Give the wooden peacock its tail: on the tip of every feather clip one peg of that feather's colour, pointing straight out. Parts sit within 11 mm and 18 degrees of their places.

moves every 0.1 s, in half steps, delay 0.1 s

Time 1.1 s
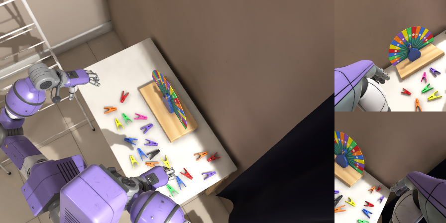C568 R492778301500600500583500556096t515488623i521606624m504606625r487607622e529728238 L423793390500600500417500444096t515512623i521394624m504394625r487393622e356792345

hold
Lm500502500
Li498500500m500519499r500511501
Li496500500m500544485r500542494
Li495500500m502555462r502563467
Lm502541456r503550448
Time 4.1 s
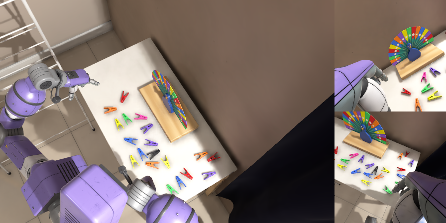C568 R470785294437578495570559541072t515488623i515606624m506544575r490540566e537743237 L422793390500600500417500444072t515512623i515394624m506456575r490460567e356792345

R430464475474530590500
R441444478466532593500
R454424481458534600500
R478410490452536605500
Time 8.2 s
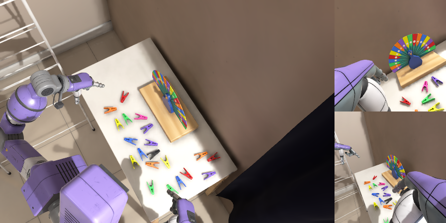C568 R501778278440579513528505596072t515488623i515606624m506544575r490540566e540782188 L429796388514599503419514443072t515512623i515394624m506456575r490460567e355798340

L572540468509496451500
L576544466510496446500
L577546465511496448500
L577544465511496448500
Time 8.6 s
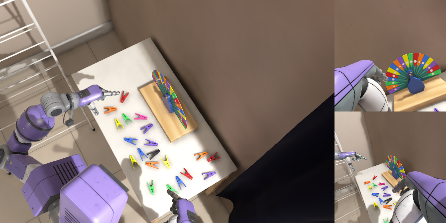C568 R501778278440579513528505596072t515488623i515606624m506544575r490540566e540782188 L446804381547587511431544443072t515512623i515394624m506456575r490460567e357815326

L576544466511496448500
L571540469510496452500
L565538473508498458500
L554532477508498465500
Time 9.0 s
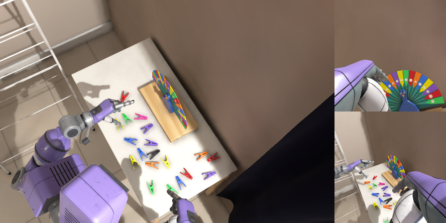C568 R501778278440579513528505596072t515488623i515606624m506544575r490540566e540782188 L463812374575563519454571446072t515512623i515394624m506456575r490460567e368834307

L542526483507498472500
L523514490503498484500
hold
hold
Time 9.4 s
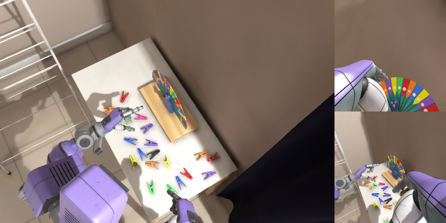C568 R501778278440579513528505596072t515488623i515606624m506544575r490540566e540782188 L472817371586546523471581449072t515512623i515394624m506456575r490460567e372837300

L500500500
hold
Re504524521
Re505546542
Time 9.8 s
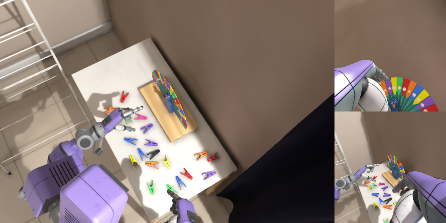C568 R501778278440579514528505596072t515488623i515606624m506544575r490540566e540782188 L472817370586546523471581449072t515512623i515394624m506456575r490460567e372838300

Re504554549
Re501554557
Re498554563
Re495552567
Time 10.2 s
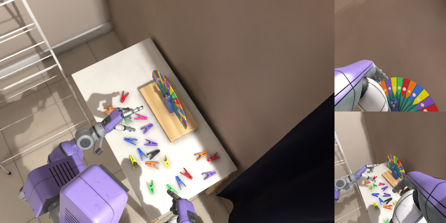C568 R501778278440579514528505596072t515488623i515606624m506544575r490540566e540793197 L472817370586546523471581449072t515512623i515394624m506456575r490460567e373838300

Re494542559
hold
hold
R500500500
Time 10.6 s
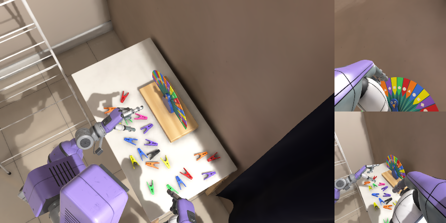C568 R501778278440579514528505596072t515488623i515606624m506544575r490540566e539801208 L472817371586546523471581449072t515512623i515394624m506456575r490460567e373838300

hold
hold
R500496500e502490494 L500496500e489488507
R498482499e503464477 L500482500e475466521
R498464499e502440466 L500464500501500498500e472450526
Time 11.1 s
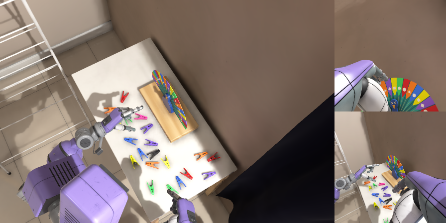C568 R501777278440579513528505596072t515488623i515606624m506544575r490540566e539800208 L473816370586546523471581449072t515512623i515394624m506456575r490460567e372837300

R498452499501500498500e502428468 L500450500e480446522
R500446500e502428476 L500446500e486450517
R502452501e499436482 L500452500e490452512
R500458500e495446483 L500458500e488454511
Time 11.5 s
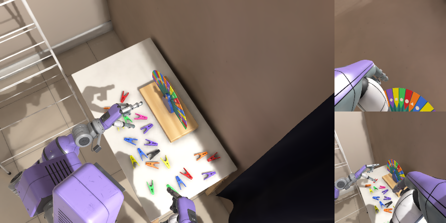C568 R501766278441580514528504596072t515488623i515606624m506544575r490540566e540786202 L472805371586545523471581449072t515512623i515394624m506456575r490460567e367827305

R500466500e494454482 L500466500e487452510
R502478501e491462480 L500478500e484450510
R502494501499500502500e493480484 L500496500499500502500e487470507
R500502500
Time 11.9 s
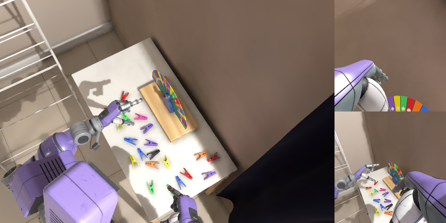C568 R501760278441579514528504596072t515488623i515606624m506544575r490540566e539775198 L472799370586545523471581449072t515512623i515394624m506456575r490460567e365816308

hold
hold
hold
hold
B500504502
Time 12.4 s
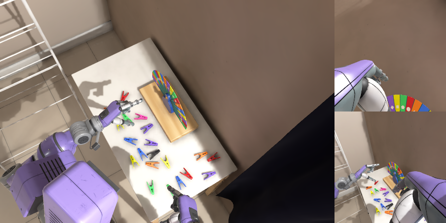C568 R501760278440579513528505596072t515488623i515606624m506544575r490540566e539775197 L472800370586546523471581449072t515512623i515394624m506456575r490460567e364815308

B501509505
B502514508
B502518510
B502523513
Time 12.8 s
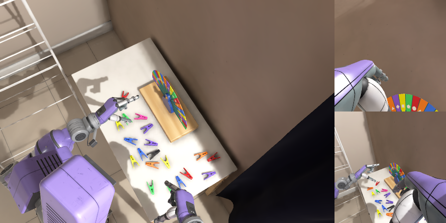C568 R498760283440579512526505596072t515488623i515606624m506544575r490540566e538775201 L468800375586546524471581448072t515512623i515394624m506456575r490460567e362815310

B502527515
B503531517
B503533518
B503535520
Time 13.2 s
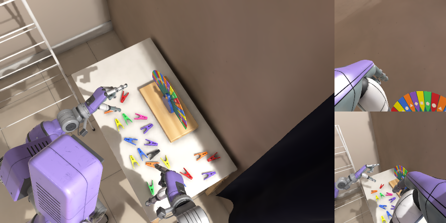C568 R490760297439579509521505598072t515488623i515606624m506544575r490540566e534775216 L456799388584546528474581447072t515512623i515394624m506456575r490460567e353815317

B503535520
B503537521
B503537521
B503536521
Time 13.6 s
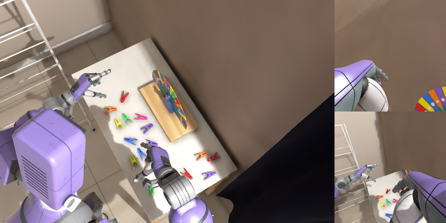C568 R479760315439579506515505599072t515488623i515606624m506544575r490540566e528775236 L439799403582546533477581445072t515512623i515394624m506456575r490460567e341815326

B503534519
B503532518
B503530517
B502526515
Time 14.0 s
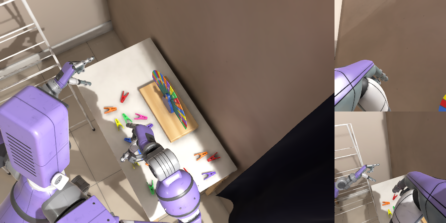C568 R467760331439579502510505599072t515488623i515606624m506544575r490540566e520775256 L423800417580546538480581444072t515512623i515394624m506456575r490460567e329815335

B502523513
B502519510
B501514508
B501509505
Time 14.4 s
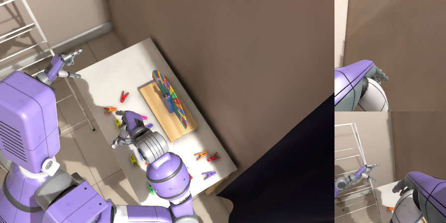C568 R460760341439579500506505600072t515488623i515606624m506544575r490540566e515775269 L412800425579546541482581443072t515512623i515394624m506456575r490460567e320815340

hold
hold
hold
hold
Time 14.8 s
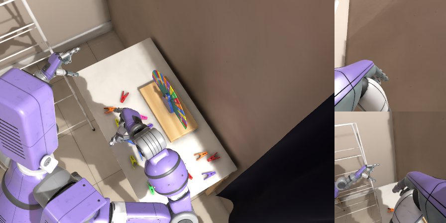C568 R459760342439579499505505600072t515488623i515606624m506544575r490540566e513775272 L410799426579546541483581443072t515512623i515394624m506456575r490460567e318815341

hold
R507510501501498493500t500502501i500498501 L508504491493508502500t500498501i500502501
R518522499500494484500t500507502i500493502 L519510477486516504500t500493502i500507502
R534540499500490474500t500512501i500488501 L533518455478526508500t500488501i500512501
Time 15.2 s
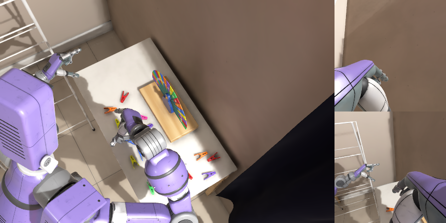C568 R460762342442581499504505600070t515489623i515604624m506544575r490540566e514775271 L411800424580548536480578441070t515511623i515396624m506456575r490460567e317814342

R548556500501488467500t500513501i500488501 L549528436472534513500t500487501i500512501
R557568499502486463500i500492499 L561534421467538515500i500508499
R562574499503486461500i499491499 L567536413468540518500i499509499
R564576497503488461500t500504499i500490500 L569536411471540520500t500496499i500510500
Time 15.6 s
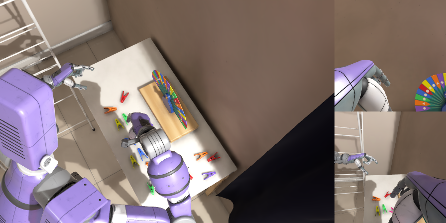C568 R471775342464593495496504600048t515503625i515589626m506544575r490540566e513777268 L423807408580560505457562434048t515497625i515411626m506456575r490460567e313809349

R564578497504488463500t500508499i500488500 L571538408472538522500t500492499i500512500
R562578499505488465500t500509499i500495500 L570538410475536521500t500491499i500505500
R564580497506488464500t500510500i500496500 L571540408477536522500t500490500i500504500e561530552
R564580497506488464500t500501500i500496500m500500499 L573542410480534522500t500499500i500504500m500500499r500500499e576536543
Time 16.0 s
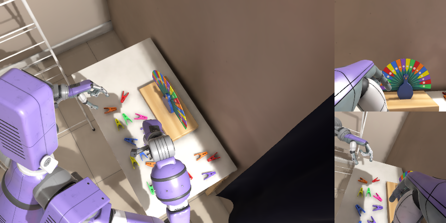C568 R486792341490599496488503599035t515511624i515578625m506544575r490540566e510781259 L437816387566569471431540440035t515489624i515422625m506456575r490460567e319811361

R562578496508488465500t500504500i500491499m500500497r500500498 L573540410482532522500t500496500i500509499m500500497r500500498e586538533
R564582497508488465500i500499500m500499500r501500500 L574540405484532523500i500501500m500501500r500500499e597540526
R564582497508488465500i500499500m500500501r500499500 L575542404487530523500i500501500m500500501
R564582497509488466500t500502500i500504500r500500501 L572544407488526521500t500498500i500496500r500500501
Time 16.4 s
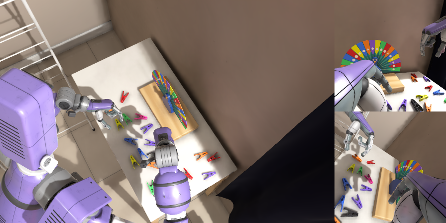C568 R501810341516599501479502598027t515516624i515573625m506543573r490540565e507783248 L452825366544574448413520454027t515484624i515427625m506457573r490460565e337820368

R564582497511488468500 L572542407489524520500
R564584497512488466500 L573544402492522519500
R562584496512488466500 L571546405495518516500
R559584496513488467500 L567548407495512509500
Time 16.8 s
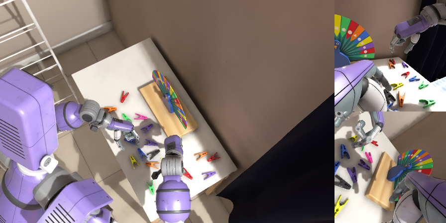C568 R516828341540591511471502596028t515517624i515576625m506544574r490540566e502785240 L467835345523574437405503469028t515483624i515424625m506456574r490460566e360826367

R560584499513488467500 L565550406e561514456
R556584501513490467500 L560554410500500500500e551502482
R550582502514490470500 L554556417e545500482
R537564502512492479500 L536548442
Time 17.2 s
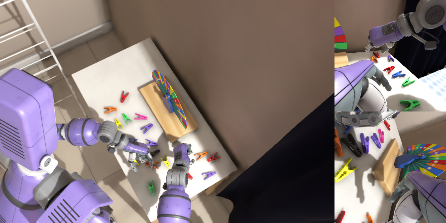C568 R529846341559577523463501593028t515517624i515576625m506544574r490540566e498790237 L480847325517574435404500474028t515483624i515424625m506456574r490460566e375829360

R524544502508496486500 L523538462
R510524503 L509522482
hold
R500498503500500500500
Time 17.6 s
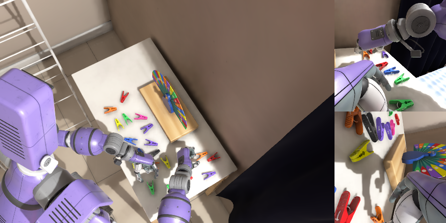C568 R534854341565571529460500592028t515517624i515576625m506544574r490540566e496795238 L485853318518574435404500473028t515483624i515424625m506456574r490460566e379830355

R500498500 L499500502500500500500
R500502500t500503500i500498500 L500502500t500497500i500502500
R507518501t500508500i500492500 L504518495t500492500i500508500
R513534503500498500500t500512500i500489500 L506534492t500488500i500511500
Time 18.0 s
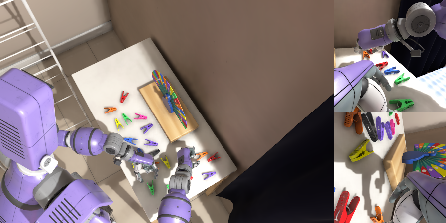C568 R534854341565571529460500591026t515519624i515575625m506544574r490540566e496795238 L485854318518574435404500473026t515481624i515425625m506456574r490460566e379830355

R515538504t500511500i500489500 L506538489t500489500i500511500
R512530504t500503499i500497499 L503532490t500497499i500503499
R506518502t500499500i499500500 L501518493t500502500i499500500
Rt501503499i501496499m500500499r500500499 L500506497502500501500t499497499i500504499m500500499
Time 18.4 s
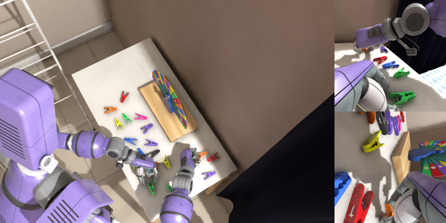C568 R537861342564571529459500591013t515527624i515567625m506544574r490540566e496797242 L486861316518574435404500473013t516472624i515433625m506456574r490460566e380830353

Rt501508498i501492498m500500497r500500497 Lt500492499i501508499m500500497r500500498
Rt501506499i501494499 L500502500t500489497i502511497r500500497
Rm500500497r500500497 Lm500500497r500500497
R500498500m500500497r500500497 L500498500t500489497i501511497m500500497r500500497
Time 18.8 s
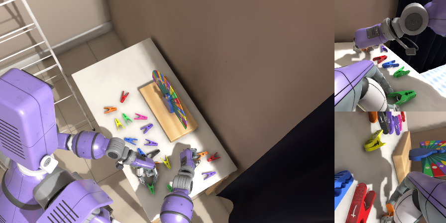C568 R537862342564571529459500591011t515528624i516565625m506544572r490540563e496797242 L486861315518574436404500473011t516471624i516435625m506456572r490460564e380830352

R500484500m500500497 L500482500m500500497r500500497
R502464501t500504499i500496499m500500497r500500497 L501462506m500500497r500500497
R498436506497508507500m500500497r500501498 L497444533503498500500t500491498i501508498m500500497r500500497
R496412515493520515500 L490438564506496502500t500495499i501505499m500500497r500499497
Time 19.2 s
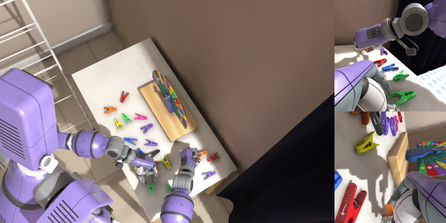C568 R537856342564571528460500591012t515528624i515565625m506544568r490540560e497796241 L486856317518575436404500473011t515471624i515435625m506456568r490460560e380830353

R490398525492528522500 L484442590506494502500t500496499i501504499m500500497
R487392533493532528500 L484448610506494502500t500495499m500500499r500498500
R483390540493536531500 L482456621509494502500t500496499i500504499
R481394546495536532500 L482462619507494503500m500500501
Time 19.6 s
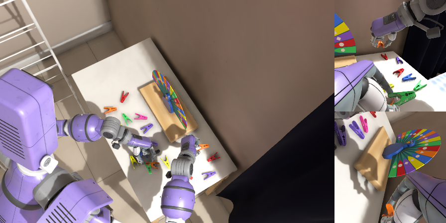C568 R534835347554583512480499598012t515528624i515565625m506544566r490541559e500794245 L483844337520578441405500469011t515472624i516435625m506456565r490458558e378827364

R479398552497536533500 L482464619507494503500
R476402555499536533500 L483464620507494503500m500500501
R474408558499538533500 L483468620507494503500
R470414563502538532500 L483470620507494503500
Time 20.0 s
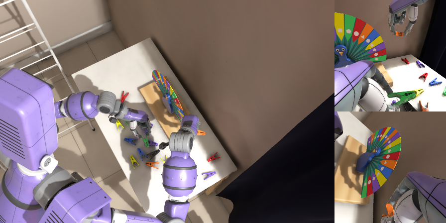C568 R529813359534594498507499600012t515528624i515565625m506544566r490541559e505794264 L479836364520582446407500464012t515472624i515435625m506456566r490458559e375821378

R465418569507538533500 L484470623507494503500
R462422572509540533500 L484470626507492503500
R461428577511540532500 L487470625507492503500
R460438578513538531500 L488472621507494503500
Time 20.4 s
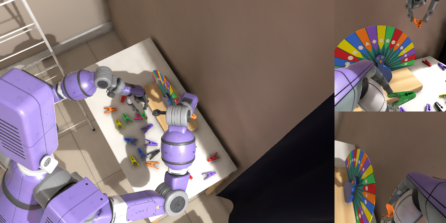C568 R520795374508600497536500593012t515528624i515565625m506544566r490541559e506789288 L475830391521585452409500459012t515472624i515435625m506456566r490458559e373813389

R456446583517538529500t501506499i501495499 L490472621507494503500
R454452586520542529500t501507498i501493498m500500499r500501499 L491472626509492502500t501494499i501506499
R451460589523542529500t501508498i501492498m500501498r500501498e467484573 L494474626507492503500t501492499i501508499m500499499r500500499
R451472589524542527500t501509498i501491498m500501498e472484557 L499476622509492505500t501491498i501509498m500499498r500500498
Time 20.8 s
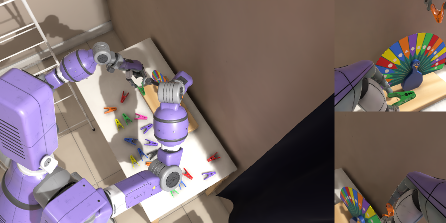C568 R509784392486598511562500578011t515528624i515565625m506544566r490542559e501784308 L473824418521588458411500455011t515472624i515435625m506456566r490458559e375804398

R454488583527540524500t500510498i501490498m500501498r500501498e481486536 L509478617509492505500t501491498i501510497
R458502574528538520500e489490520 L518482609509492505500t501490497i502511496m500500498r500499498
R473516550523530516500t501511498i502489497m500500499e496500505 L530490575507494503500i502511497
R486524527517520511500m500500499e497514497 L534498540507496503500t501489497
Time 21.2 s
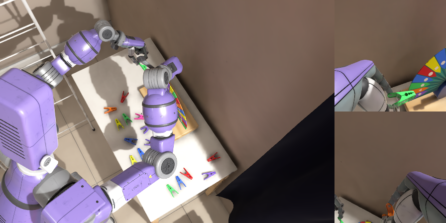C568 R499782411476591534582500557011t515529624i515565625m506545564r490543556e496781317 L475819443520591463413499450011t515471624i516436625m506455564r490457556e385792404

R497516510509510505500 L523500516i501510497
Rt501507498i501493498 L509500505503498500500
Rt501504499i500496499m500500501 Lt501493498i501507498
R498500499500500500500m500499502r500499502 Lt500496499i500504499m500500501r500501501
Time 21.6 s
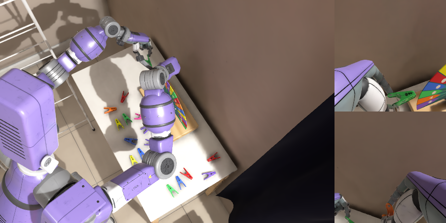C568 R498784413476588541586500551012t515528624i516565625m506545563r490543556e496783316 L479819446520592466414500449011t515471624i515435625m506455563r490457556e392787404

Rm500499503 Lm500500502r500501502
Rt500505499r500499502 Lm500500503
Lr500501502
R503504500503500503500t501509498i501491498m500500501r500500501 L501502496505500504500t501492498i501509498
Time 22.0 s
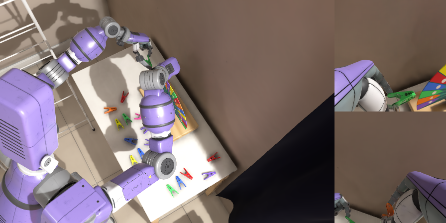C568 R498784413476588541586500551012t515528624i515565625m506544565r490542558e496783316 L479819446520592466414500449012t515472624i515435625m506456565r490458558e392787404

R504512498506500505500t501514496i502486496r499500500 L507502488514500508500t501486496i502514496
R507516495508500506500t501515495i502485495m500501499r500501499 L511502483520500511500t501485496i502515496m500500498r500499499
R507514495508502506500t501516495i502485495m500501498r500501498 L508502486518500509500r500499498
R504508498507502503500t501515496i502485495m500501498r500501498 L506500492512500507500m500499498
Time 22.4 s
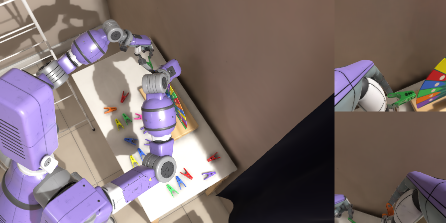C568 R499787412473585545586500551009t515530624i515564625m506544565r490542558e496786314 L481820444515596476414500449009t515470624i515436625m507456565r490458558e392788404

R501506498506500502500m500500498 L504500495508502506500i502513496r500499498
Rr500500499 L503500497505502504500
hold
hold
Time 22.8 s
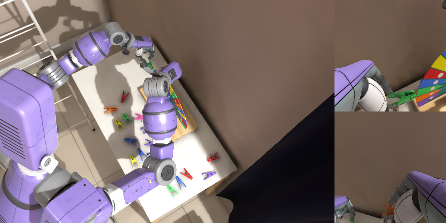C568 R500788412472583548586500551008t515531624i515563625m507545563r490543556e496788312 L481820443511598481414500450009t515470624i515437625m507455563r490457556e392788404

hold
L501500498498498499500
L501500498497498497500
L503502497
L504502495
